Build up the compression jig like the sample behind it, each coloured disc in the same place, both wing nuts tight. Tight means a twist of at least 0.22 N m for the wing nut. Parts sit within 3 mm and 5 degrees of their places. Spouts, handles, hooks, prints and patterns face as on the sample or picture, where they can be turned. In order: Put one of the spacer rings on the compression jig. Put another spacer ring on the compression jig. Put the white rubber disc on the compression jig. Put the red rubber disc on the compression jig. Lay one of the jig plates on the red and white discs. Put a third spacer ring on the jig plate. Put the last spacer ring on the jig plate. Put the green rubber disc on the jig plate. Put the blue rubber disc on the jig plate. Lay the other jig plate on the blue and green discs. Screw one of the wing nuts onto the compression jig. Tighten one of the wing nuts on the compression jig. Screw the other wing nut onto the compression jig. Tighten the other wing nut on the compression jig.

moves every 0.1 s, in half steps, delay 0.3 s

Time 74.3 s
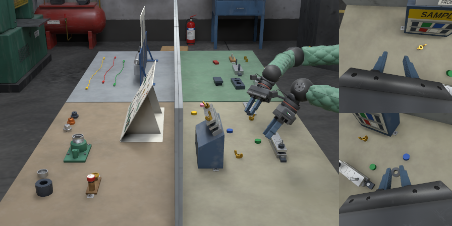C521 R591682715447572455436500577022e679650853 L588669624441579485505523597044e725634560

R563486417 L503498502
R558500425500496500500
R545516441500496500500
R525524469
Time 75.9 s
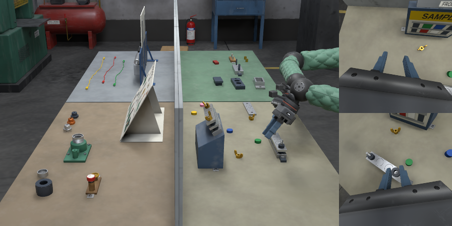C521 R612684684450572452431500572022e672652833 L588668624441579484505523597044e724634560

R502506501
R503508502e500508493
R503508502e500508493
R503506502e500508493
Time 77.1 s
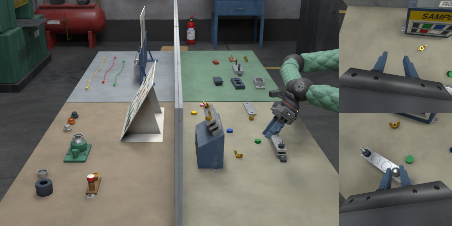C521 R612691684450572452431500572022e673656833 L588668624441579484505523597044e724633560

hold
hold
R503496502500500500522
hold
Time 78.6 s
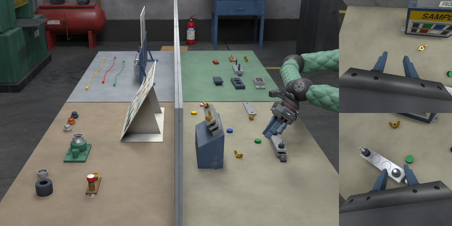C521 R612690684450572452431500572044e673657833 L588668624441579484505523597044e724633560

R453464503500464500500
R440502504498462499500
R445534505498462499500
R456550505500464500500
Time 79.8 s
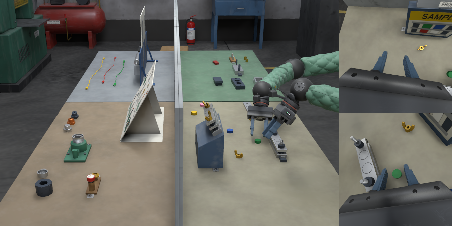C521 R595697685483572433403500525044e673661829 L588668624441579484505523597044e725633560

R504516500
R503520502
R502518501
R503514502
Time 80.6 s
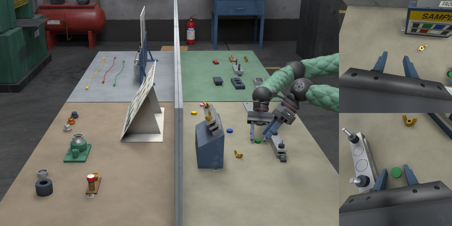C521 R596702685483571432403500524044e674665829 L588668624441579484505523597044e724633560

R502496501500500500475
hold
hold
hold
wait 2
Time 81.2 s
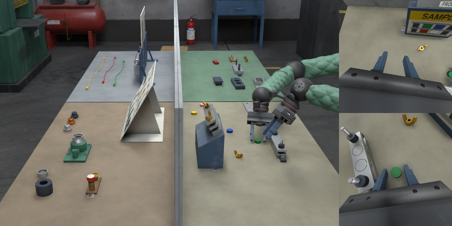C521 R596703685484571432403500524036e674665829 L588668624441579484505523597044e724633560

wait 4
R503488502
R503478502
R507460497500504500500
R514440485500510500500e488464485
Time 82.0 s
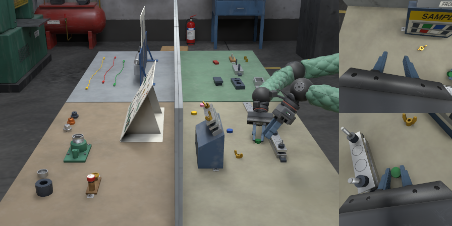C521 R596703685484571432403500524026e674665829 L588668624441579484505523597044e724633560

R528432468502516501500
R540436450502520501500
R550446437500524500500
R555456433500524500500
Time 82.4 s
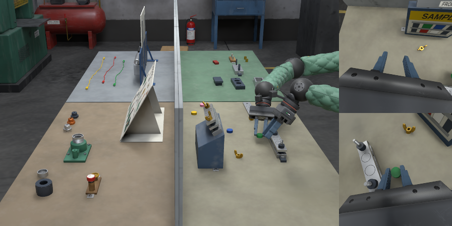C521 R597695683481571433404500527026e673660829 L588668624441579484505523597044e725633560

R552476438500522500500
R543500449500518500500
R529516466498512499500
R515522488500506500500
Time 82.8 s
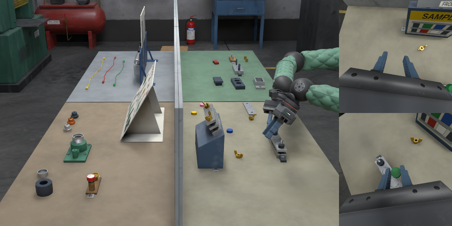C521 R608683668469572438410500544026e670650823 L588668624441579484505523597044e725633560

R506518499
hold
R503498502
hold
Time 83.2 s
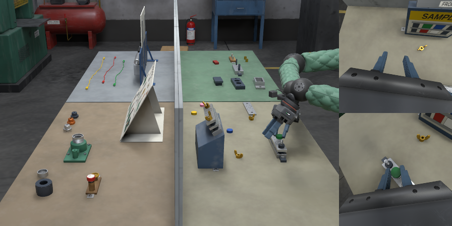C521 R612687662464572441414500551026e669651817 L588668624441579484505523597044e724633560

hold
R502502501
R502508501
R503514502
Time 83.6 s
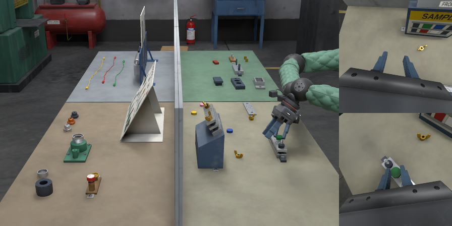C521 R612688662464572441414500551026e669651816 L588668624441579484505523597044e724633560

R503516502
R503512502
R503506502
hold
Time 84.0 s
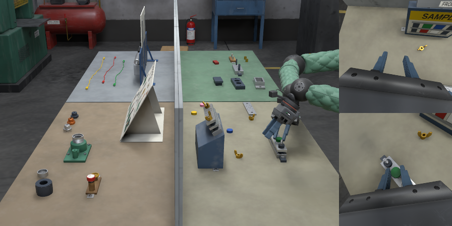C521 R612691662464572441414500551026e669653816 L588668624441579484505523597044e724633560

R502498501
hold
hold
R502498501500500500529
hold
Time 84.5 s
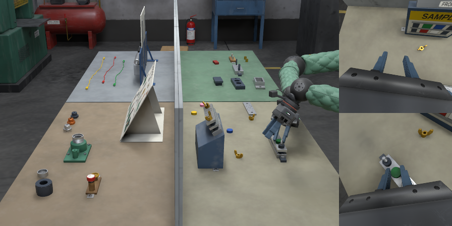C521 R612693662464572441414500551026e669654816 L588668624441579484505523597044e724633560

hold
hold
hold
hold
hold
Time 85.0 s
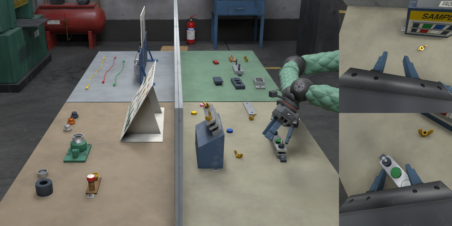C521 R612693662464572441414500551055e669654816 L588668624441579484505523597044e724633560

R503496502
R503492502
R503488502
R503476502
R503460507
R500452529500498500500 L501498510
R498454563500494500500 L496500524
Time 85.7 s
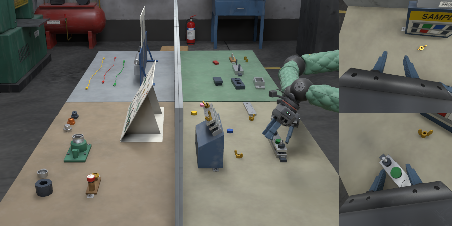C521 R612692662464572441414500551055e669654816 L588668624441579484505523597044e724633560

R493466591500490500500e511486571 L492506549
R494482605500488500500 L484512576503502502500
R493494610501486498500 L480518594507504504500
R495500607501484498500 L478520600507502504500
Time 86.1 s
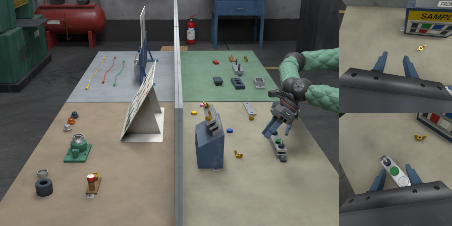C521 R612684669465572440413500550055e670649823 L588669626440579485505523597044e723634561

R495498607501484498500 L476522606509502504500
R495498607501486498500 L477522609509504504500e431522555
R494498608503486499500 L477520609508504505500e431518558
R497500608502484501500 L475520608508504505500e436522559
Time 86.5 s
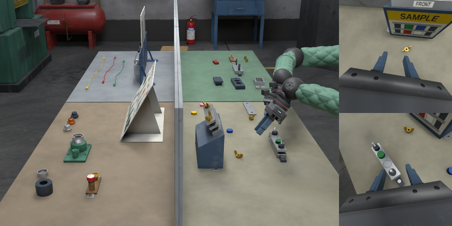C521 R610682691472573437409500541055e675649842 L583673644439578488506519598044e712637567

R496500609500484500500 L475522608509504504500e435528563
R494500608501486498500 L478520607508504503500e435524567
R493500607503486499500 L477520609507502504500e438530570
R494498605503486499500 L475518608508502505500e438526574
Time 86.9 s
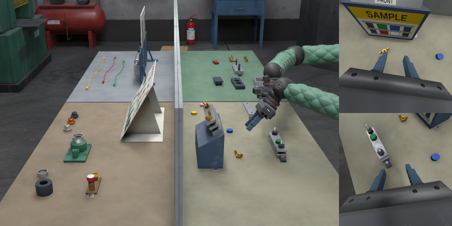C521 R609682715479573435405499530055e683650860 L578678668436577495508513599044e700640578

R496500609501486498500 L477524609509504504500
R496500609500484500500 L478528607509504504500
R495498607502484501500 L480530597509504504500
R495502607503486499500 L485540578507502504500
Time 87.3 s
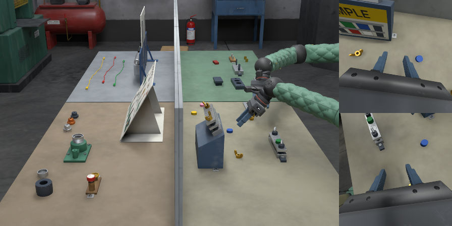C521 R607682735485574434402500521055e691652874 L573683688435576500509508599044e688644591

R494510608501486498500e528510530 L490540553
R495520604500486500500e526510526 L495534526
R495534592502488501500e521518519 L500520507
R498550570503490499500
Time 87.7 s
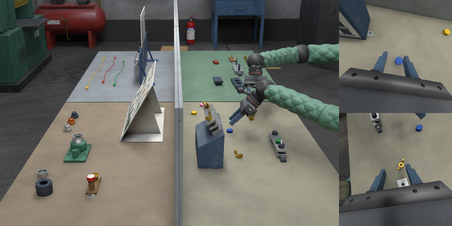C521 R606683761494575434400500509055e700655885 L567692712433574507512501599044e679651605

R499554545 L503500499
R500542519
R501524503502498501500
R501508498
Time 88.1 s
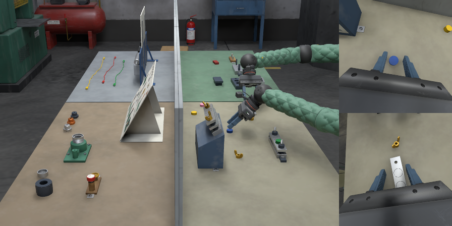C521 R605691781500575434400500499055e707657892 L567697715432573507512501599044e678654607

R501498498500500500500
hold
hold
hold
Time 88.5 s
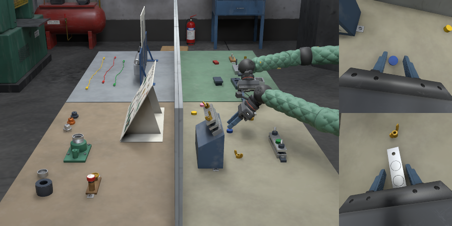C521 R604698784501575434400500498055e708660892 L567697715432573508512501599044e678654608

hold
R502496497 L502498497
L502498494
R502496497
L503496499
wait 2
